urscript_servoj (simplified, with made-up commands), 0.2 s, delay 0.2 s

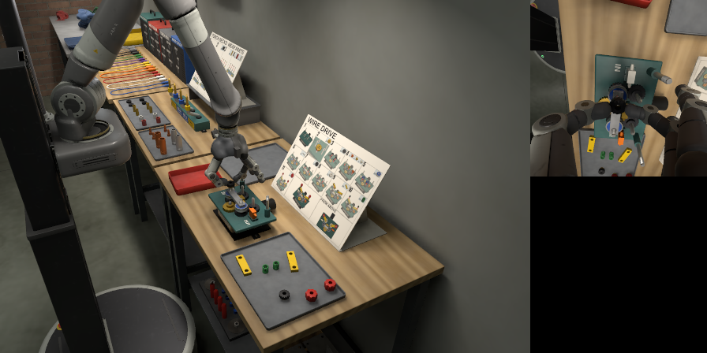R joints 24 28 2 129 -8 26 -31, 441 -153 132, 1 0 -100, 100 6 1, 20, tips 0 -24 158, 30 99 175, 0 20 160, -30 99 175. Torso joints 868. Base. Camera -6 -1231 863, 40 75 -52, 89 -47 1
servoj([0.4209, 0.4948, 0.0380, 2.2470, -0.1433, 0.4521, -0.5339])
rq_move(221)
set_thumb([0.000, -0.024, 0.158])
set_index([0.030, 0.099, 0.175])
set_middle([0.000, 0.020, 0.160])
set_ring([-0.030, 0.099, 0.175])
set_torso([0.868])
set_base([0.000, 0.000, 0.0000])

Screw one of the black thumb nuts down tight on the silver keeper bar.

servoj([0.4185, 0.5219, 0.0364, 2.2452, -0.1375, 0.4214, -0.5241])
rq_move(248)
set_thumb([0.000, -0.015, 0.154])
set_middle([0.000, 0.006, 0.154])
set_base([0.000, 0.000, 0.0001])
